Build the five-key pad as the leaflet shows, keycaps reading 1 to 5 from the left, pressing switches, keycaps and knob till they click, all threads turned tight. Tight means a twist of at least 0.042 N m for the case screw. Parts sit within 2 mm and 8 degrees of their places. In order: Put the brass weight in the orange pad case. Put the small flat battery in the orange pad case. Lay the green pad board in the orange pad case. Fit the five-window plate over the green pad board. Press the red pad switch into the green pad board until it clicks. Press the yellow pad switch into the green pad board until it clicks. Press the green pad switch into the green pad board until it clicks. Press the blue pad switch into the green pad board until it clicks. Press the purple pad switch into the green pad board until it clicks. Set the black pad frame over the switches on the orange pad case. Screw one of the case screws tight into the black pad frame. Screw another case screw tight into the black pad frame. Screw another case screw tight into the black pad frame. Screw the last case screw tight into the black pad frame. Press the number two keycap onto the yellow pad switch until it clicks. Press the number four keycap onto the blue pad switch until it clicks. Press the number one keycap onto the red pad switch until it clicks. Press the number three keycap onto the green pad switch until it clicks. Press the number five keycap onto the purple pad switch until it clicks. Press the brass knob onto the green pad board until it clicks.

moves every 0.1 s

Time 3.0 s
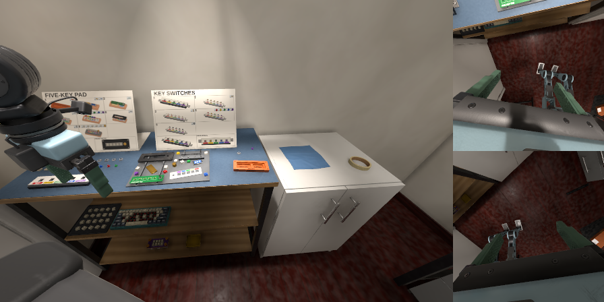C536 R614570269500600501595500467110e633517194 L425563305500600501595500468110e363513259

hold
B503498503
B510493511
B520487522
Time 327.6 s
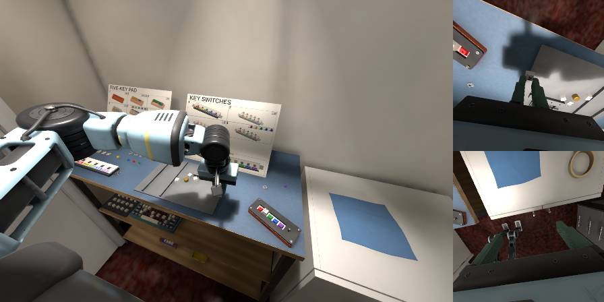C536 R614569269500600501595500467110e633517194 L499605333504599514403500526014e421538319

L549500477500521499500e541501506
L550500477500521500500e545498503
L550500478500520500500e544501501
L550499478500519499500e545502498
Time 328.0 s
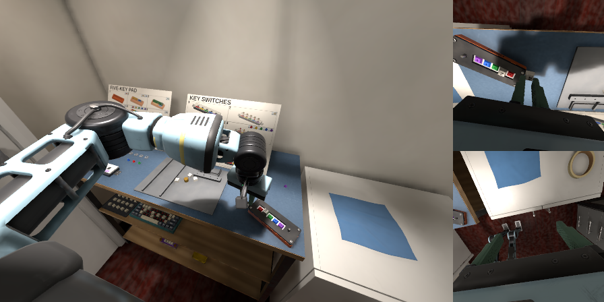C536 R614569269500600501595500467110e633516194 L521604323508599512416500555014e441538320

L548503476500518500500e544506496
L544500480500514499500e539503494
L531507485500509499500e528506495
L518505492500506499500e517502496
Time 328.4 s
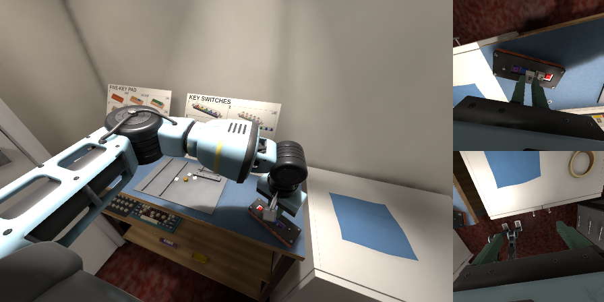C536 R614569269500600501595500467110e633516194 L539605314511599510430501571014e457540317

L506503498e507500498
Le500502500
hold
hold
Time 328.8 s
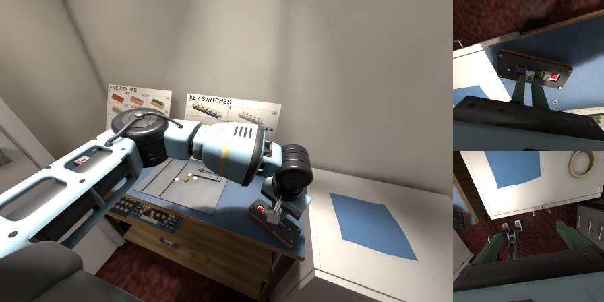C536 R614569269500600501595500467110e633517194 L541607313511599509432501573014e459541317

L500503500500500500490
L500507500
L500508500
L500506500
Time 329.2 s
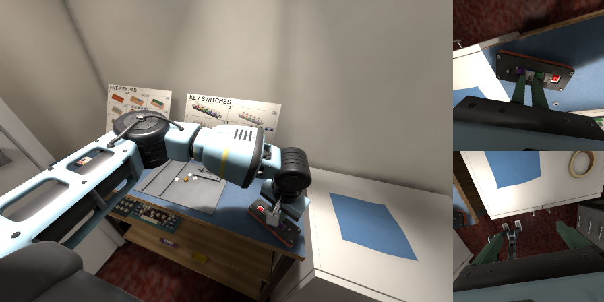C536 R614569269500600501595500467110e633517194 L540609313511599509432501573014e459542317

L500506500
L500507500
L500509500
L500512500
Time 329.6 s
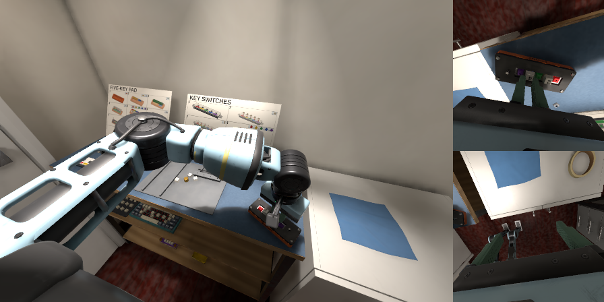C536 R614569269500600501595500467110e633517194 L541610314511599509432501573014e460543318

L500514500
L500516500
L500517500
L500516500
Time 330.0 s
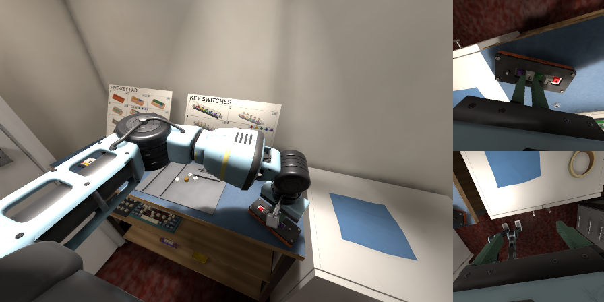C536 R614569269500600501595500467110e634517195 L541610314512599510432501573014e460544318

L500512500
L500507500
L500503500
L500501500
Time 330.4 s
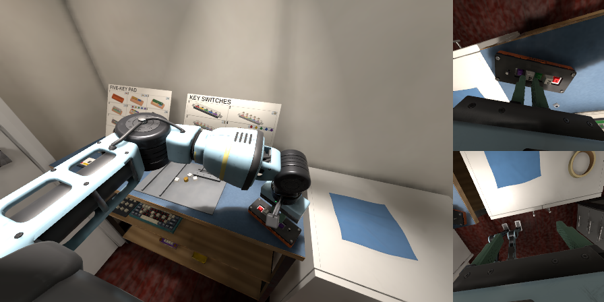C536 R614569269500600501595500467110e633517194 L541610313511599509432501573014e459543317

hold
L500500500
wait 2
L500500500500500500510
L500500500500500500508
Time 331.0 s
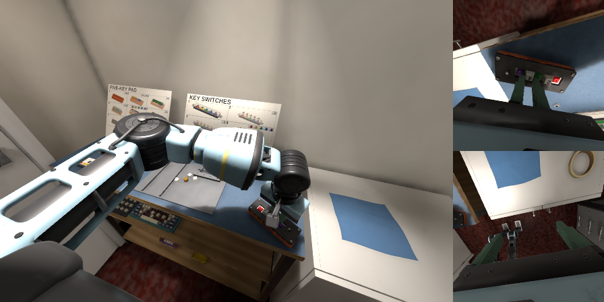C536 R614569269500600501595500467110e633517194 L541610313511599509432501573023e459543317

hold
hold
L500498500
L500495500
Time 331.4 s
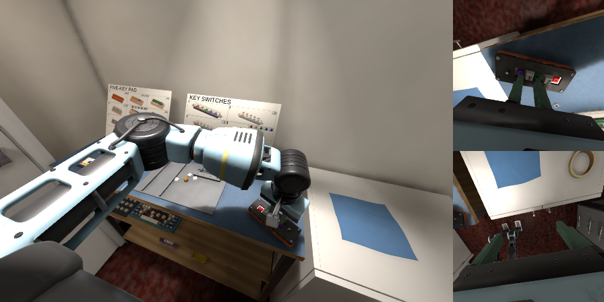C536 R614569269500600501595500467110e633517194 L540609313511599509432501573022e459543317

L493492504500497501500e494492501
L480491512499491502500e485489503
L468492519498486502500
L459497524496482502500
